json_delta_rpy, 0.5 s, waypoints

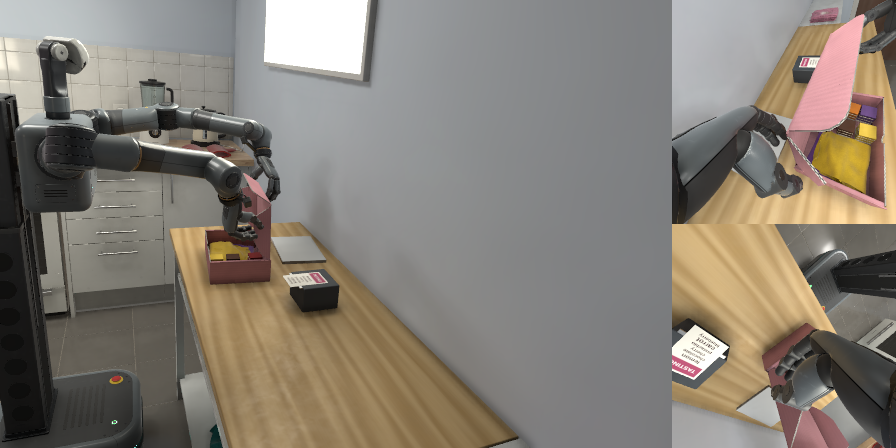R 561 -319 1001, 81 34 -47, -55 20 -81, 15, tips 17 30 124, 25 61 125, 6 62 125, -14 61 121. L 652 37 1008, -41 -6 -91, -63 74 24, 58, tips 17 -9 123, 27 -84 125, 6 -84 125, -16 -84 121. Base. Camera 254 -1598 1478, 38 87 -32, 92 -37 9

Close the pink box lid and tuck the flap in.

{"right": {"position": {"x": -1.6, "y": -4.1, "z": -13.6}, "rotation": {"roll": 2.0, "pitch": 1.4, "yaw": 1.5}, "grip": 0.02, "thumb": {"thumb_x": 0.0, "thumb_y": 6.5, "thumb_z": 0.0}, "index": {"index_x": -0.4, "index_y": -3.9, "index_z": -1.0}, "middle": {"middle_x": 0.0, "middle_y": -5.2, "middle_z": 0.1}, "ring": {"ring_x": -0.1, "ring_y": -3.5, "ring_z": 0.0}}, "left": {"position": {"x": -1.3, "y": -3.5, "z": -2.1}, "rotation": {"roll": 0.0, "pitch": 0.1, "yaw": 0.2}, "thumb": {"thumb_x": 0.1, "thumb_y": 0.3, "thumb_z": 0.0}, "index": {"index_x": -0.3, "index_y": 0.6, "index_z": 0.0}, "middle": {"middle_x": 0.0, "middle_y": -0.4, "middle_z": 0.0}, "ring": {"ring_x": 0.2, "ring_y": -0.4, "ring_z": 0.0}}, "base": {"forward": -0.2, "left": 0.0, "turn_left": 0.0}}
